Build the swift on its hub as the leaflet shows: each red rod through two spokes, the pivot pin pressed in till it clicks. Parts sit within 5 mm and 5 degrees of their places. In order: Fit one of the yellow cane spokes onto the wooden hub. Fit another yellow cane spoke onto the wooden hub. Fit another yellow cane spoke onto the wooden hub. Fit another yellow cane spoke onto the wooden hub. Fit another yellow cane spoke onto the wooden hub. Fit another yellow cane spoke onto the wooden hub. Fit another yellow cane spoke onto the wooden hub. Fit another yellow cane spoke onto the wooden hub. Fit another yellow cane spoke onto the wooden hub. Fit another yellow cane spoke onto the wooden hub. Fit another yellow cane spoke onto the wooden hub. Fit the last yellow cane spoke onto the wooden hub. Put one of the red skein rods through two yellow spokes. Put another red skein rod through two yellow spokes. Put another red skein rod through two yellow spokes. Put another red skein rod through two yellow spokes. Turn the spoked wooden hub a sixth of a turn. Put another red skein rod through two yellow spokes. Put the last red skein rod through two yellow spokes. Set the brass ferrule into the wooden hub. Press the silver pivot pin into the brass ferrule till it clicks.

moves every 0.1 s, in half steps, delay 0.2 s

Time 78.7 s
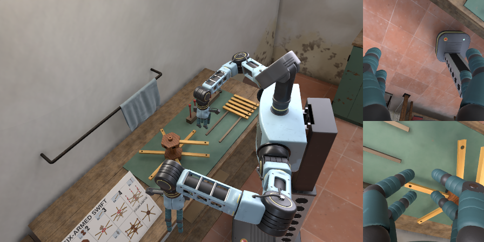C547 R503798523499600499467499406022t519480631i519519631m481519631r481481631e558739572 L473729363500600500518500598112t519566631i519434631m481434631r481566631e543689337

R591540603501520498500
R591542603501520498500
R591544603501520498500
R592544602501520498500
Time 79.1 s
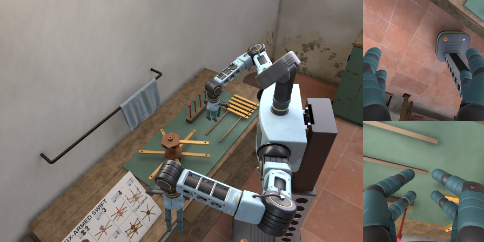C547 R518805541499600499456499410022t519481631i519519631m481519631r481481631e580731577 L473729363500600500518500598112t519566631i519434631m481434631r481566631e543689337

R590544602500520500500
R590546602500520500500
R586554600501520498500
R585564595503518500500
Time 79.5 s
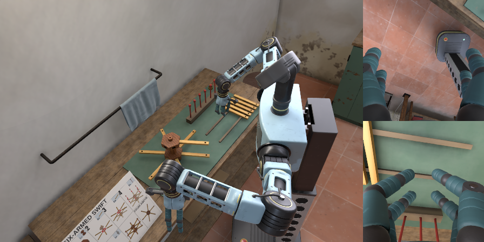C547 R532812558500600499446499416022t519481631i519519631m481519631r481481631e597723576 L473729363500600500518500598112t519566631i519434631m481434631r481566631e543689337

R578578588503516500500
R570586578502512501500
R556578561500508500500
R541562544501506498500
